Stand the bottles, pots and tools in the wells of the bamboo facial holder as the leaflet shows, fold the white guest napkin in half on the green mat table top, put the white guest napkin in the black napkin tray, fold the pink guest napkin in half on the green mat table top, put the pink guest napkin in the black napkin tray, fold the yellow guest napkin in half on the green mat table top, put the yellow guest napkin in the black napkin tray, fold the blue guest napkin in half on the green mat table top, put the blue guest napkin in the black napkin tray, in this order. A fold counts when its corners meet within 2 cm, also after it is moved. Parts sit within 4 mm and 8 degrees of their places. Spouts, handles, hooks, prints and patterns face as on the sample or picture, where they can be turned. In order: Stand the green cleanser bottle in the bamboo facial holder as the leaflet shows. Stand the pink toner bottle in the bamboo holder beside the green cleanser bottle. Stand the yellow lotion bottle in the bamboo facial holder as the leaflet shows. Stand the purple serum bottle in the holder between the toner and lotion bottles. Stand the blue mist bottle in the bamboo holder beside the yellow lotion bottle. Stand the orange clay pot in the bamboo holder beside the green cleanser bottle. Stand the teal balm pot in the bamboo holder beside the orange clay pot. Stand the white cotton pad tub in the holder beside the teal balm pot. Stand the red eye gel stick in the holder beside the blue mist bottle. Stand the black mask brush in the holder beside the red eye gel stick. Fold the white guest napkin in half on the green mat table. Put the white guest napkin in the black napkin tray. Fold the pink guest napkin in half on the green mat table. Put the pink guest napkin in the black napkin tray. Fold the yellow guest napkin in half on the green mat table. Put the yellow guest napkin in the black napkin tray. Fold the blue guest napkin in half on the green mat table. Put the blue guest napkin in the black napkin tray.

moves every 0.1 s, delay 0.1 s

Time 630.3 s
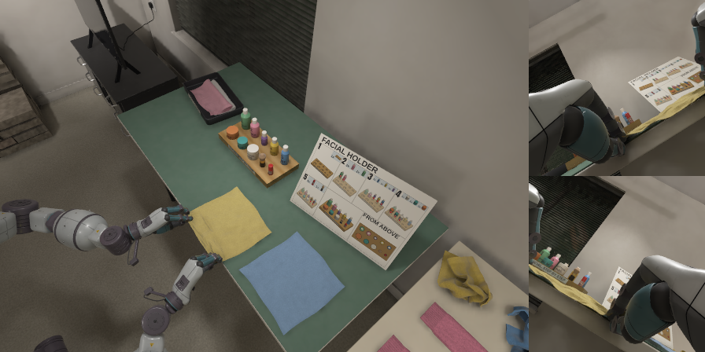C553 R452760362558553562536415538000t519549653i530562655m506562655e399783206 L422761401575554539452584476000t520451654i530434656m505437655e260766411

R502467502496500504500t503507498i499494498e532473505 L502465501497500505500i500514495m501505497e512473520
R502460502494500506500t503508498i499493498e539466508 L503458501496500508500t502483494e515466523
R503458502492500508500t503509497i499492497e541462512 L504455502495500510500t502482494i499514495m500505497e519463524
R504458503491500508500t504510497m501495497e539461516 L504455503494500510500i498515494m500505497e521461522
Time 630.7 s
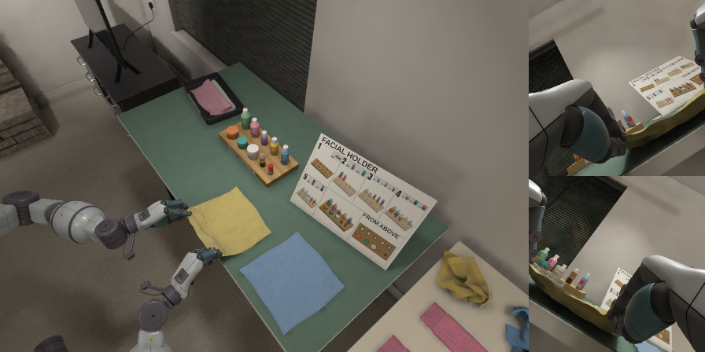C553 R453747363555560558542420543000t519548653i529561654m506562655e413772210 L424747401570561536445579473000t521451654i531435656m506438655e266754419

R505458503490500508500t504512496i500492497e537460519 L504456503494500511500t502480493m500505497e522461520
R504457503491500509500t504513496i500492497e533461522 L504455503494500511500i499516494e523461518
R504457503491500509500t504514496i500491497 L504454502494501511500t502479492m501506497e524461516
R503458502491500509500m500494497 L503455501494501511500t502478492i498518493e524462513
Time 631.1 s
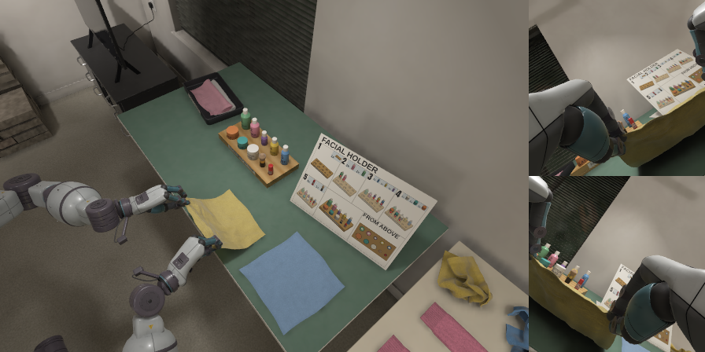C553 R454730364547573550551431552000t519548653i530560654m506562655e426756218 L425730402560573531435568467000t522450654i531435656m505439654e275739427

R502458501490500509500t504516495i499490496 L502456500494500511500t502477491e525462511
R499458499490500509500 L500455499494500511500t502476491i497518493e525463509
R496458497491500508500t504517494i498488495m501493496 L496456497494500511500t503475490m501506497e524464507
R494459496491500508500 L494457495494500511500i499520492e522464506
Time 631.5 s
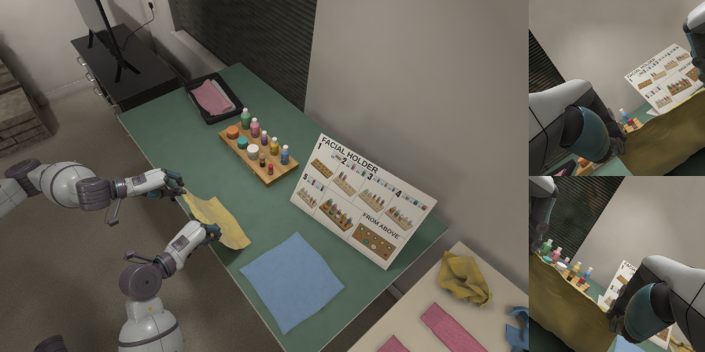C553 R454714363537584540558445561000t519549653i531561654m506562655e435741228 L425712402548584525425554462000t520450654i529435655m506440654e285724430

R494463495492500508500t504518493i498487494m501493496 L493461494494500510500t504474490m500506497e520466504
R494468495493500507500t504519493i499486494 L493466494495500509500
R496476496494500505500t504520493i499485494m500492496 L495475495496500507500
R497483497495500504500 L497483497497500505500
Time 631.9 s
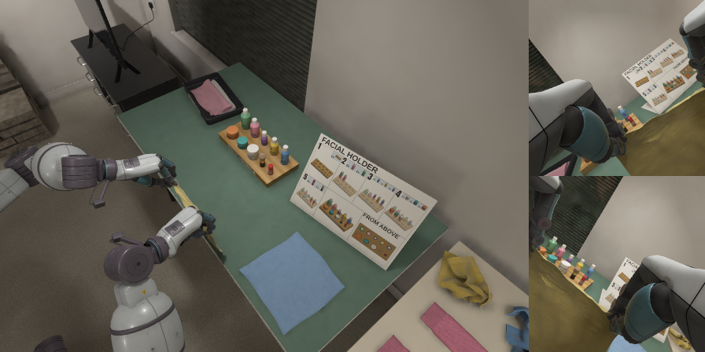C553 R451700361528591531563458566000t519549653i531561654m506562655e440730236 L421698399536591518419541459000t521450654i531436655m505440654e293712431

R498492499t504521492i498484493 L498492499499500503500
Rt505523491m501492495
hold
hold
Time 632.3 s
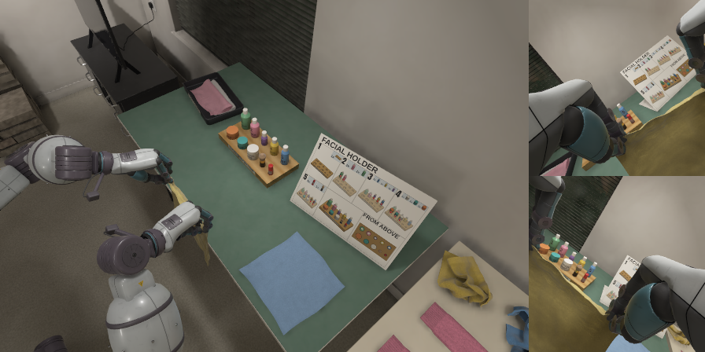C553 R450697360526593528564462567000t520549653i533559654m505561654e440728238 L421695399533593517417537458000t521450654i531436655m505440654e294710431

hold
hold
hold
hold
